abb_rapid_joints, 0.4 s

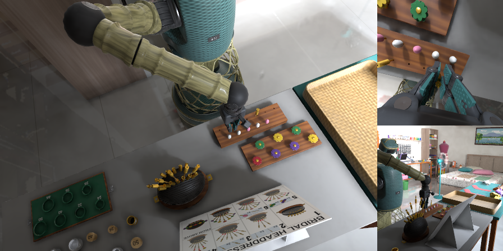R joints 139 29 41 113 -53 -62 55, 652 -119 80, -4 -2 -100, 0 -100 2, 11. Torso joints 430. Base. Camera 1040 -317 1001, -44 4 -90, 35 93 -13
MoveAbsJ [139.1,28.7,40.7,113.4,-52.9,-62.1,55.3], vmax, fine, tool0;
g_MoveTo 10.8;
Set_torso [430.1];
Set_base [0.0,0.0,0.0];

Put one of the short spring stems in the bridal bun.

MoveAbsJ [139.5,29.4,41.6,113.1,-52.8,-63.5,55.2], vmax, fine, tool0;
g_MoveTo 0.0;
Set_torso [431.1];
